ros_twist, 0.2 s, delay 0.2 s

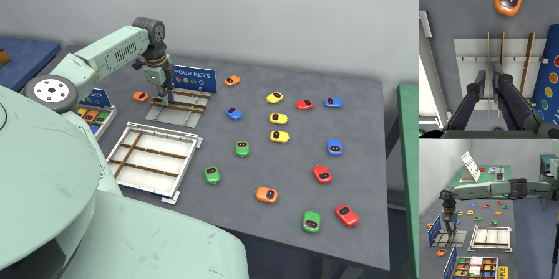R 806 233 49, 0 0 -100, 100 -1 0, 12. Base. Camera 117 -201 736, 60 26 -75, 30 -95 -9

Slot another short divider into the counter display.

twist: {linear: {x: -0.002, y: -0.057, z: -0.050}, angular: {x: 0.00, y: 0.00, z: 0.00}}
gripper: {position: 0.012}
cmd_vel: {linear: {x: 0.000, y: 0.000}, angular: {z: 0.00}}
